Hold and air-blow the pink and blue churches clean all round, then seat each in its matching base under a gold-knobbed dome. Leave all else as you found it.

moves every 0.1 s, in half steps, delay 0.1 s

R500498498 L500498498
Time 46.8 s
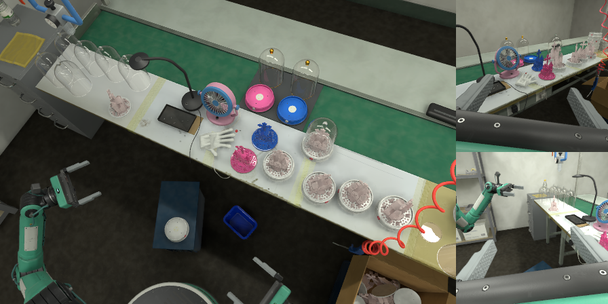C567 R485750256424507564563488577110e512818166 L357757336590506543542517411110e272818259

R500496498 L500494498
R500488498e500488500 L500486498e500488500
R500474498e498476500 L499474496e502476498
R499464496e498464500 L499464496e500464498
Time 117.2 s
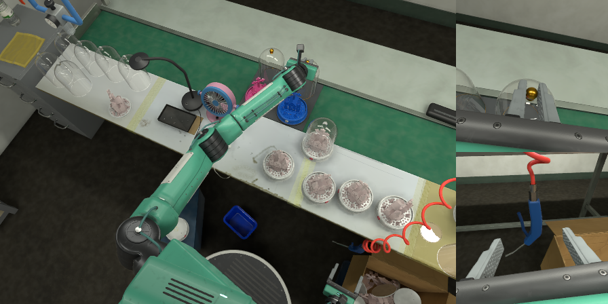C567 R585860262552530580585483450088e567782149 L557774454540554574588499453016e460747358

L498468498
L498450498
L498436498
L497424496
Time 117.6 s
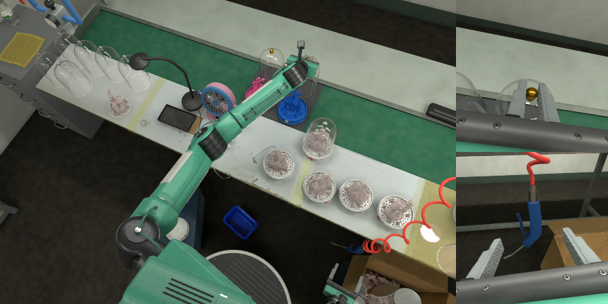C567 R585860262552530580585483450088e567782149 L557767454540554574588499453016e459745359

L495416495
L495406493
L492404489e503472508
L488402480
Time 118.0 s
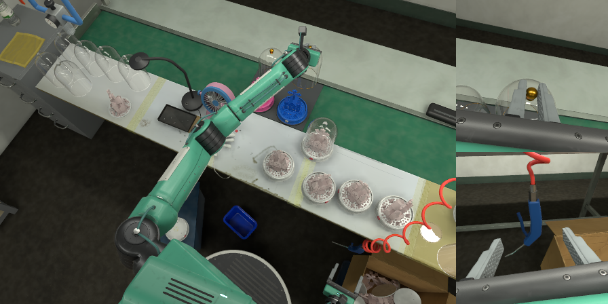C567 R585860262552530580585483450088e567782149 L557749453540554574588499453016e458739362

L484406468
L473416452500498498500
L464438435
L458472424
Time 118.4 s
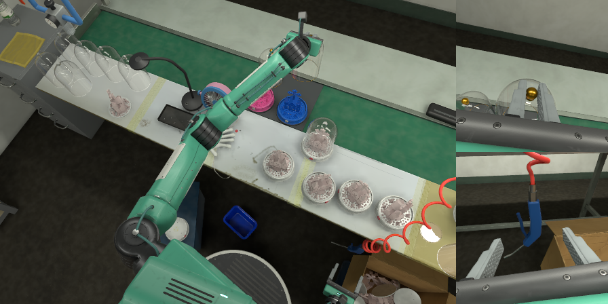C567 R585860262552530580585483450088e567782149 L553729446540554574588499453016e455735364

L458504422
L464536433
L473558450
L485566470
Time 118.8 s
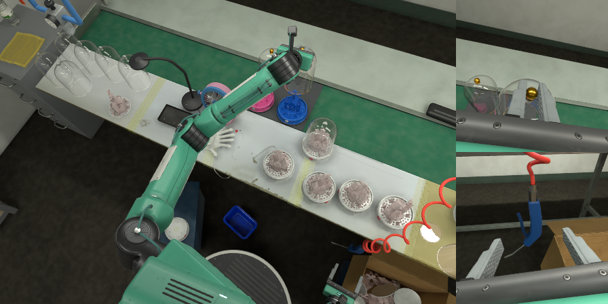C567 R585860262552530580585483450088e567782149 L544729431540554574589498454016e444744365

L491564485
L497550492e491532485
L497536494
R500498498 L497518496
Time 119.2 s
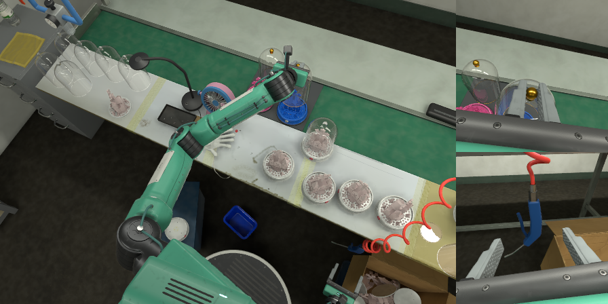C567 R585860262552530579585483450088e567782149 L542742426540554574589498454016e439752362

L498504498
hold
hold
L498514498
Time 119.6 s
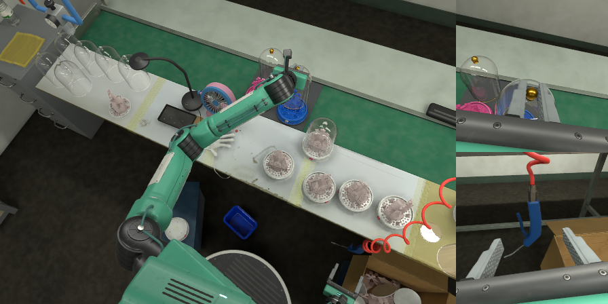C567 R585860262552530580585483450088e567782149 L542745426540554574589498454016e438754361

L496532499502502498500
L490550502499502492500
L487558504496500489500
L485556505494500489500
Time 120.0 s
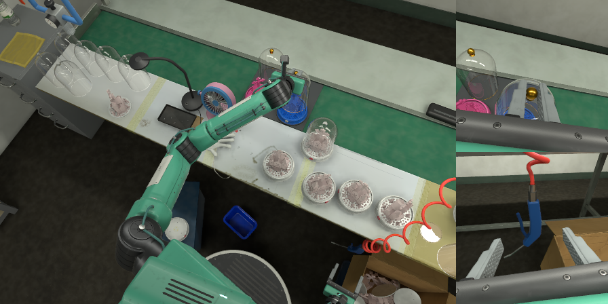C567 R585860262552530580585483450088e567782149 L541754427542554573588494453016e435757360

L487548504494500491500
L492534501497500494500
L496524499499500496500
L496516499
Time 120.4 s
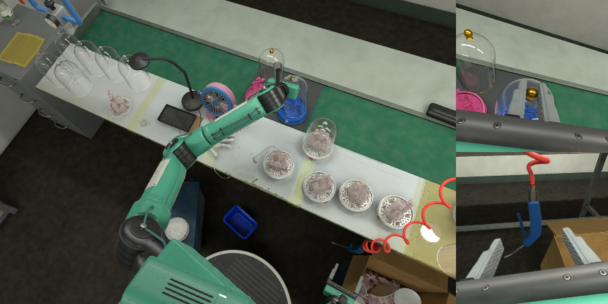C567 R585860262552530579585483450088e567782149 L539763428545553571588487454016e431762357

L494510501
L491502504
L487502504
L492502503501500504500
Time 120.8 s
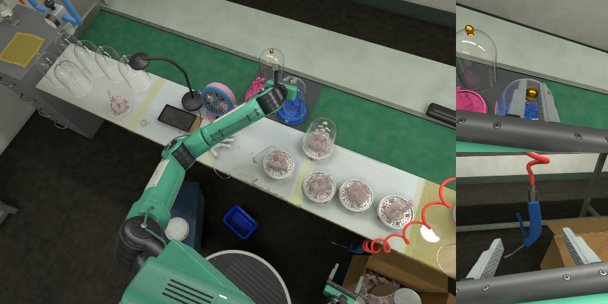C567 R585860262552530580585483450088e567782149 L538766428546553571588487454016e429763356

L500500498503500508500
L507502493506500509500
L513504492506500511500
L517506491506500511500
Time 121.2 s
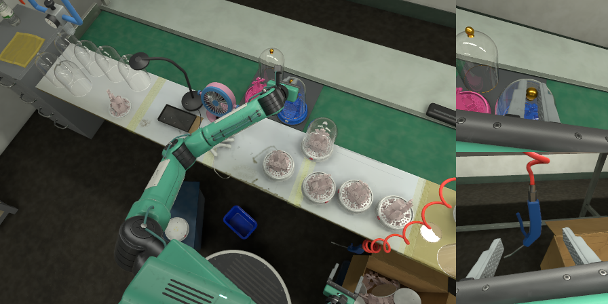C567 R585860262552530579585483450088e567782149 L539766428543553573588492453016e430763357

L517506491504500509500
L509504492501500506500
L501502496
L500502498500500500500
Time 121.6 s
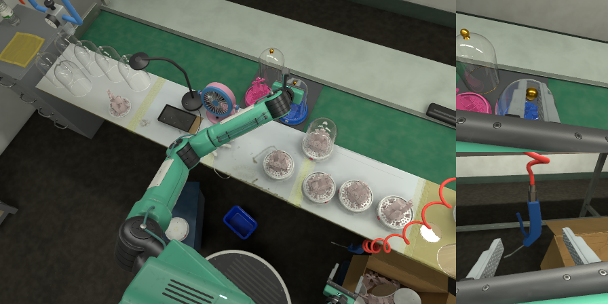C567 R585860262552530580585483450088e567782149 L541767426540554574588499453016e434762357

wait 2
L500500498500500500530
L498498498e503504495
L494488491e499504496
L491476483
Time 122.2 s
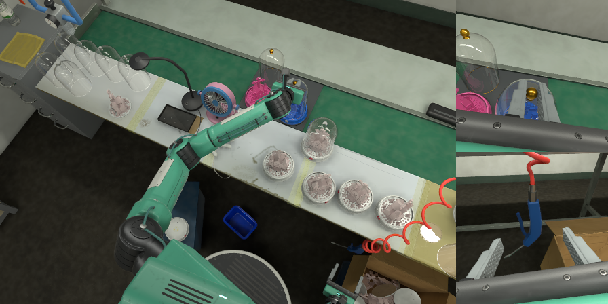C567 R585860262552530579585483450088e567782149 L542767426540554574588499453016e434763356

L486466476
L483462475
L478468492
L474478515500498500500
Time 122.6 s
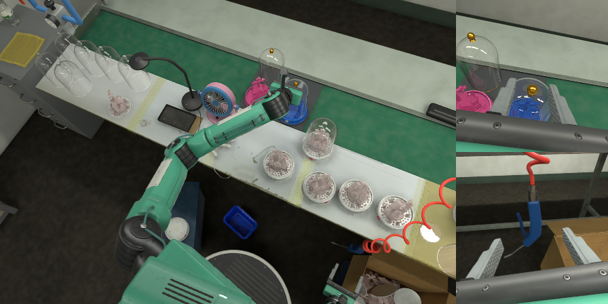C567 R585860262552530580585483450088e567782149 L539761422540553575588499453046e432762357

L470488536500494500500
L466496551500494500500
L465502563498494500500
L462508572498492500500
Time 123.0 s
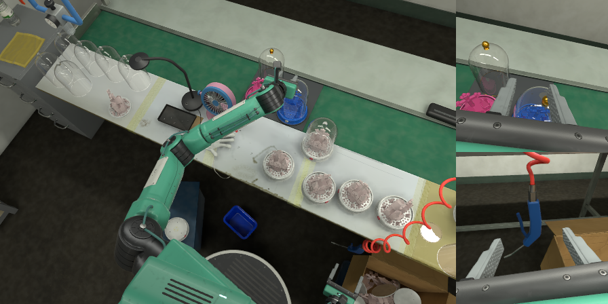C567 R585860262552530580585483450088e567782149 L533758429537554576590499456046e428760359

L461512576500492502500
L463514576500492500500e505490505
L464514573500494500500e509492505
L466516569500494500500
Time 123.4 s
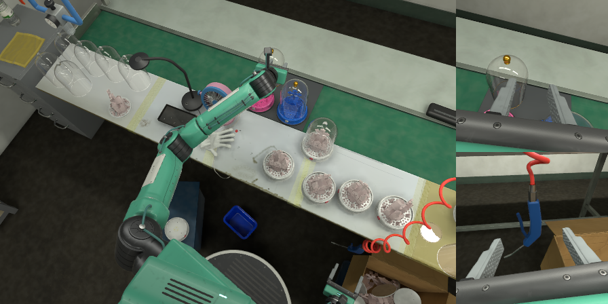C567 R585860262552530579585483450088e567782149 L525761446532555577592499462046e428756361

L468514562502494498500
L474512549502496498500
L485506527
L493500507
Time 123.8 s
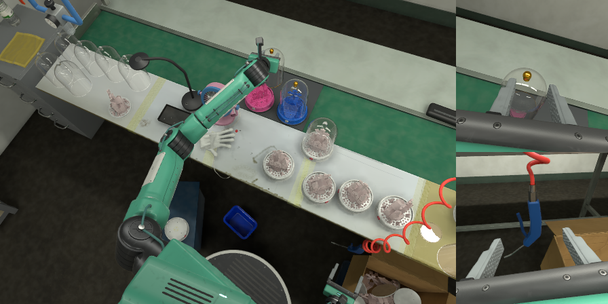C567 R585860262552530579585483450088e567782149 L519765460530554578594499465046e429754362

hold
hold
hold
hold
L502498498
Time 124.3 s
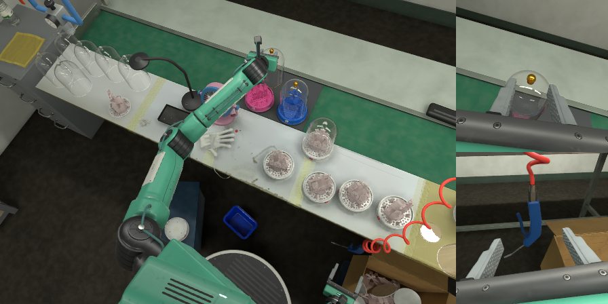C567 R585860262552530579585483450088e567782149 L518765462530554579594499465046e429754362

L501498496
hold
hold
hold
L502506510500498500500
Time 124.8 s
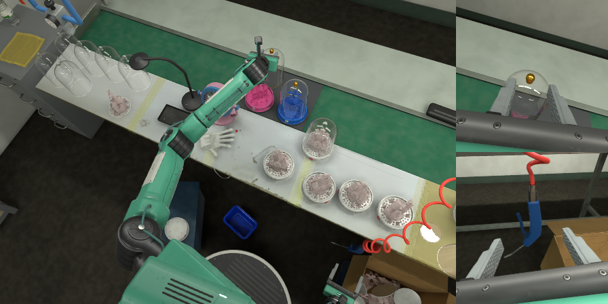C567 R585860262552530579585483450088e567782149 L519765461530554579594499465046e429754362

L506514521
L508520525
L507522527500498502500
L507520527
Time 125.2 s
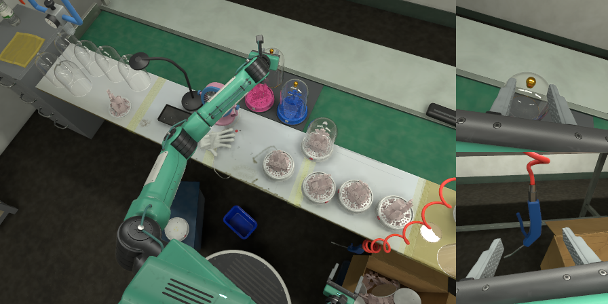C567 R585860262552530579585483450088e567782149 L520769465529554579594499466046e433752362

L507516527500500500500
L505512519
L502506512
L501502504
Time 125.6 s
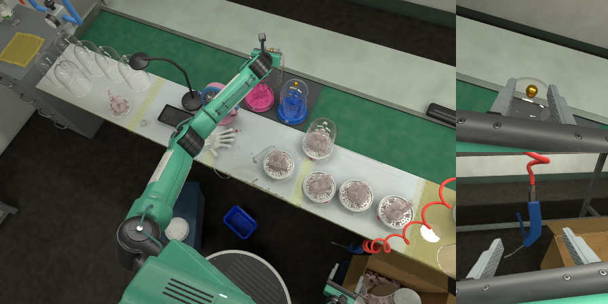C567 R585860262552530579585483450088e567782149 L522773471528555579594500467046e439750363

hold
hold
L498498498500500500465
hold
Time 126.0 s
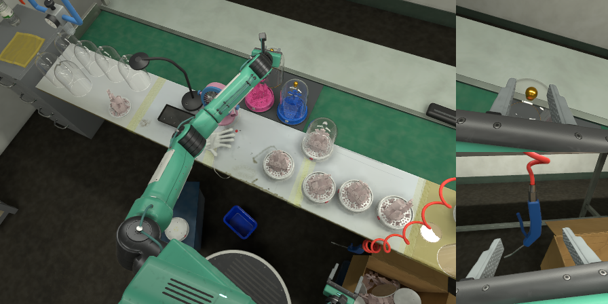C567 R585860262552530580585483450088e567782149 L523774472528555579594500467046e440749363

hold
hold
hold
hold
L500482498
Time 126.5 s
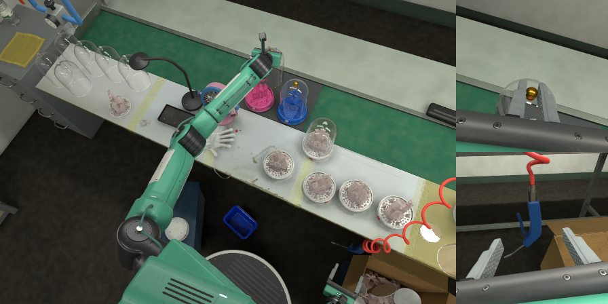C567 R585860262552530579585483450088e567782149 L522774472528555579594500467016e440749363

L500466498
L500448498
L497434496
L497422496
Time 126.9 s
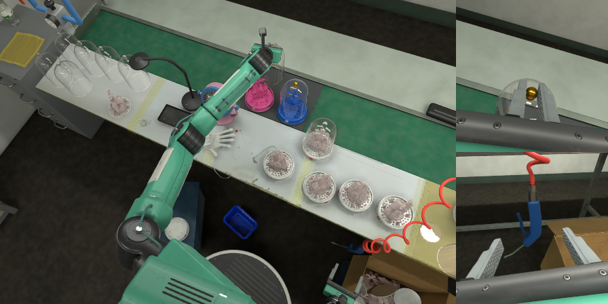C567 R585860262552530579585483450088e567782149 L523766472528555579594500466016e440747364

L497416494
L495408493
L494402487
L490400479
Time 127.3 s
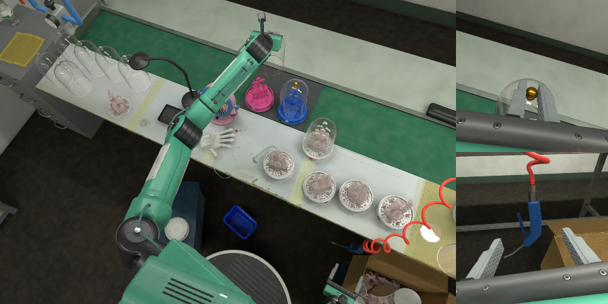C567 R585860262552530580585483450088e567782149 L522747471528555579594500466016e439741367

L484404468
L475418450500502500500
L466436433e460508503
L458470424
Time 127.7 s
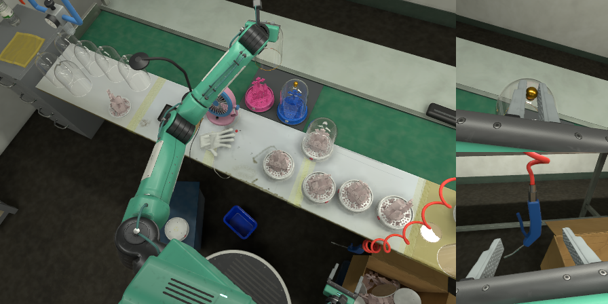C567 R585860262552530580585483450088e567782149 L517728463529555579594500466016e434736369

L457502420
L466534433
L475556450
L484566468
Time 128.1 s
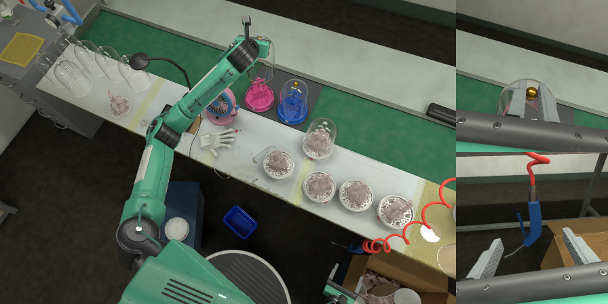C567 R585860262552530580585483450088e567782149 L509730447529555579594500465016e421743367

L491562483
L496550491
L497536494
L497518496
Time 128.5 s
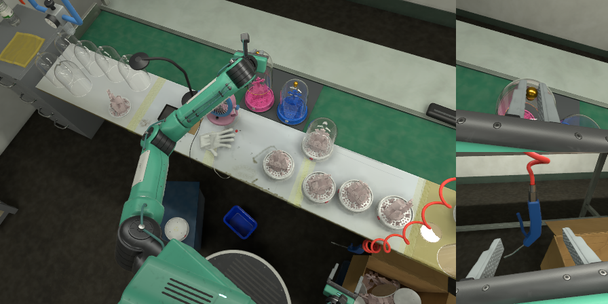C567 R585860262552530579585483450088e567782149 L507743444529555578594500466016e414750364

L500504498500502502500
hold
L500496498500500500500
L498498498
L496512499499500496500e501514494
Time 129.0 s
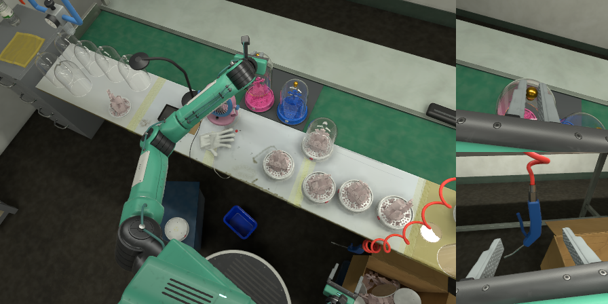C567 R585860262552530579585483450088e567782149 L507745444529555578594501465016e413751364

L494530499501500494500
L490548500501500492500
L486558502498500488500
L486556502496500489500
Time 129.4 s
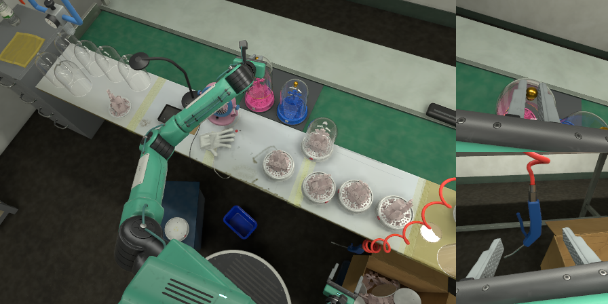C567 R585860262552530579585483450088e567782149 L506751444531554578594496465016e411755361

L488546502496500491500
L490532500497500494500
L494522499499500496500
L496514499
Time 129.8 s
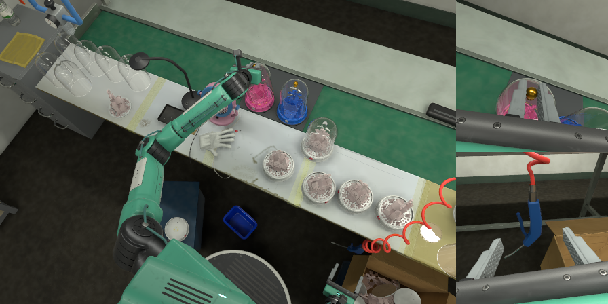C567 R585860262552530579585483450088e567782149 L504762445535554577593489466016e407759358

L494510499
L490504502
L488502502
L494500501501500504500
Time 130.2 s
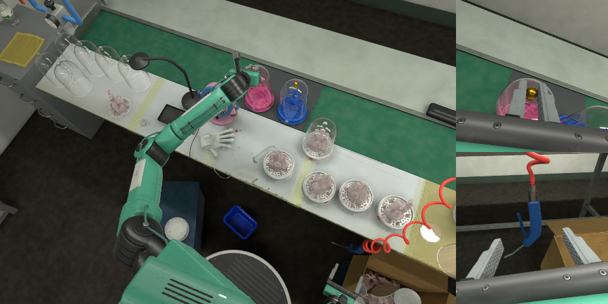C567 R585860262552530579585483450088e567782149 L502765446535554577593488466016e405760357

L502500498501500508500
L509500494504500509500
L515502491504500511500
L519502491504498511500
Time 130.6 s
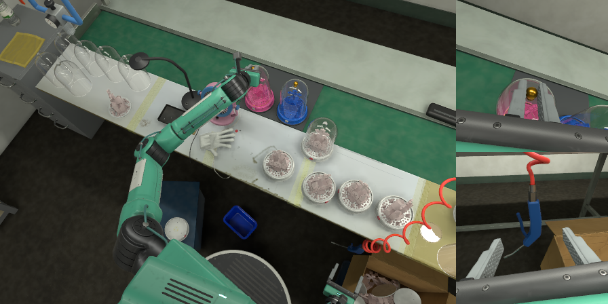C567 R585860262552530579585483450088e567782149 L503766446533554577593492465016e406760358

L519502491504500509500
L511500494503500506500
hold
L500498498
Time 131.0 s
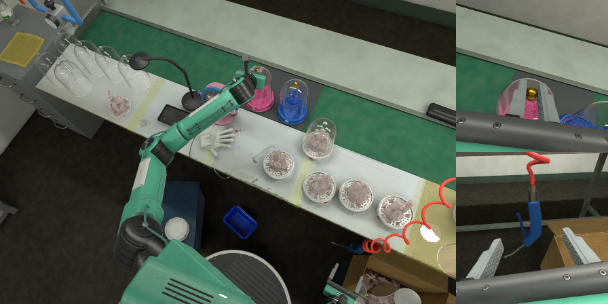C567 R585860262552530579585483450088e567782149 L506767444529554579594500466016e410760358

hold
L499498496500500500540
L500496498500500500540
L500498498500500500540
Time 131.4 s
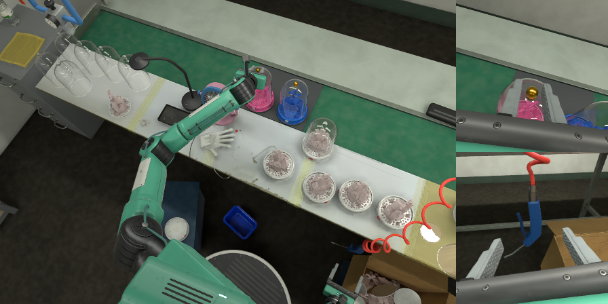C567 R585860262552530580585483450088e567782149 L507767444529554579594500466040e410760358

L500498498500500500520
hold
hold
L497496496
L494490489
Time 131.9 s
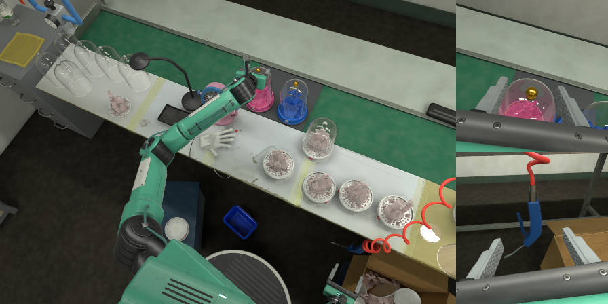C567 R585860262552530579585483450088e567782149 L507767444529554579594500466070e410760358

L492482479e493504495
L488472466
L483460450
L478446435
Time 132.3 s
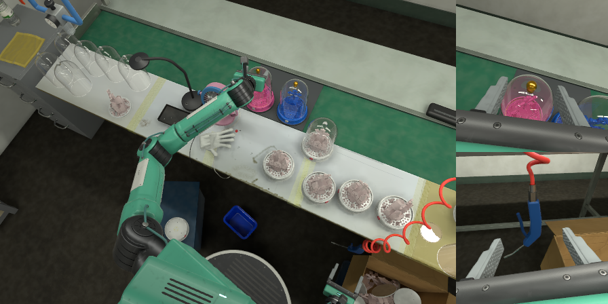C567 R585860262552530579585483450088e567782149 L504762438529554579594500466070e408760358

L474436423
L473432419
L474432421
L475440429e486492502
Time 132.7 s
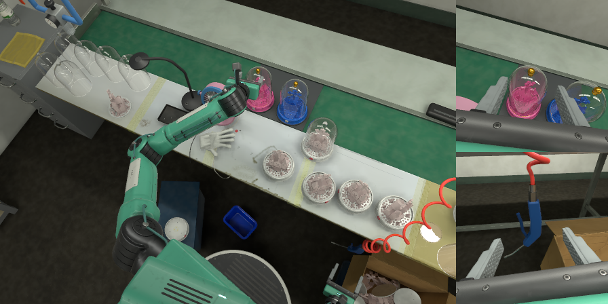C567 R585860262552530580585483450088e567782149 L499749422529554579594500466070e400757358

L480452443
L487468460
L492478475
hold
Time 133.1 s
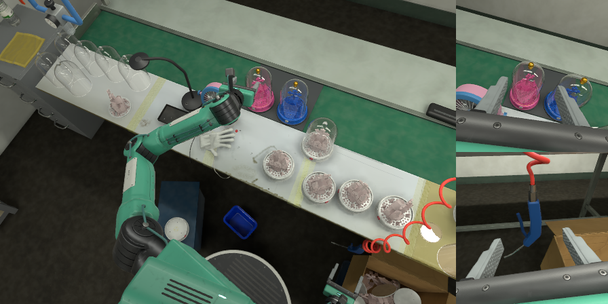C567 R585860262552530580585483450088e567782149 L495740411529554579594500466070e398755358

hold
hold
hold
hold
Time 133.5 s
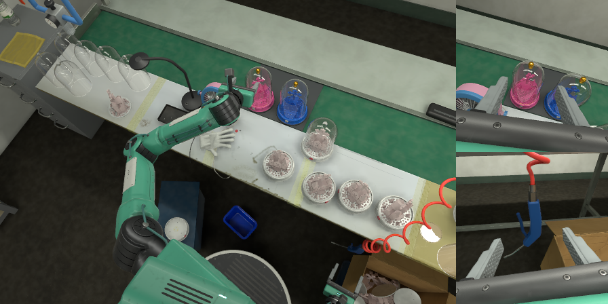C567 R585860262552530579585483450088e567782149 L494739411529554579594500466070e398755359

hold
hold
hold
hold
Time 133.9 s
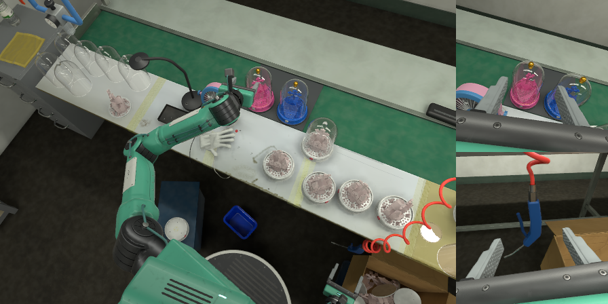C567 R585860262552530579585483450088e567782149 L494739411529554579594500466070e398755359

done
